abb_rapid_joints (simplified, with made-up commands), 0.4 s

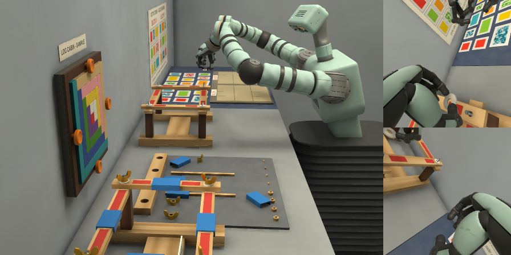R joints 105 77 -59 98 116 -89 54, 599 -233 222, 0 1 -100, 94 35 0, 19, tips 14 18 91, 14 61 92, 5 37 62. L joints 111 37 -53 82 105 -99 65, 595 -44 225, 0 0 -100, -82 57 0, 9, tips 15 -23 91, 15 -53 92, 5 -37 55. Torso joints 132. Base. Camera 517 1823 625, 7 -94 -33, -100 -7 0
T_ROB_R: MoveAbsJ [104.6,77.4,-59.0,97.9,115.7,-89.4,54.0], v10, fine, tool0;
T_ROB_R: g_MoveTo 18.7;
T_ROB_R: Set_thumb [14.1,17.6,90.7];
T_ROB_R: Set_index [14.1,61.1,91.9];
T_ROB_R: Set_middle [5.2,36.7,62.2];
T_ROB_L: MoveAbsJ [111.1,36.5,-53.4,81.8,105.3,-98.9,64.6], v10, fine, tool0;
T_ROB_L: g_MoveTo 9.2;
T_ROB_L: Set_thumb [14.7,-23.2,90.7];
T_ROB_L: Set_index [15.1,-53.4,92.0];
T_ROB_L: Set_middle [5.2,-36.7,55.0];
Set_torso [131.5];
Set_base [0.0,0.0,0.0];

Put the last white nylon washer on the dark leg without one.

T_ROB_R: MoveAbsJ [104.2,78.0,-58.8,98.0,115.8,-89.0,53.4], v20, fine, tool0;
T_ROB_R: g_MoveTo 19.2;
T_ROB_R: Set_index [14.0,61.1,91.8];
T_ROB_R: Set_middle [5.2,36.7,62.3];
T_ROB_L: MoveAbsJ [111.5,36.0,-53.6,81.4,105.3,-99.0,64.9], v20, fine, tool0;
T_ROB_L: g_MoveTo 0.0;
T_ROB_L: Set_thumb [15.1,-25.7,88.9];
T_ROB_L: Set_index [15.6,-50.2,90.1];
T_ROB_L: Set_middle [5.2,-36.7,54.9];
Set_base [0.3,0.7,0.0];
